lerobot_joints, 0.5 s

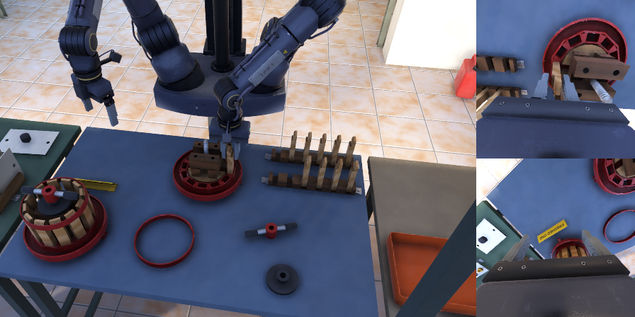R joints -18 13 -31 109 -16 58 31, 393 -310 247, -1 0 -100, 56 83 0, 100. L joints -2 47 27 109 -51 51 -122, 408 57 120, -2 0 -100, -10 -99 0, 26. Torso joints 570. Base. Camera 1242 119 931, -71 -3 -70, -5 100 0
{"right_j1.pos": -18.4, "right_j2.pos": 12.5, "right_j3.pos": -30.8, "right_j4.pos": 108.6, "right_j5.pos": -15.9, "right_j6.pos": 57.7, "right_j7.pos": 30.8, "right_grip.pos": 91, "left_j1.pos": -1.5, "left_j2.pos": 46.5, "left_j3.pos": 27.1, "left_j4.pos": 108.9, "left_j5.pos": -51.5, "left_j6.pos": 51.2, "left_j7.pos": -121.9, "left_grip.pos": 24, "t1.pos": 570.1, "forward.pos": 0.0, "left.pos": 0.0, "turn_left.pos": 0.0}

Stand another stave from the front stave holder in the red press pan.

{"right_j1.pos": -18.4, "right_j2.pos": 12.5, "right_j3.pos": -30.8, "right_j4.pos": 108.6, "right_j5.pos": -15.9, "right_j6.pos": 57.7, "right_j7.pos": 30.8, "right_grip.pos": 91, "left_j1.pos": -1.4, "left_j2.pos": 36.4, "left_j3.pos": 28.6, "left_j4.pos": 110.2, "left_j5.pos": -42.8, "left_j6.pos": 56.3, "left_j7.pos": -113.3, "left_grip.pos": 27, "t1.pos": 570.1, "forward.pos": 0.0, "left.pos": 0.1, "turn_left.pos": 0.0}
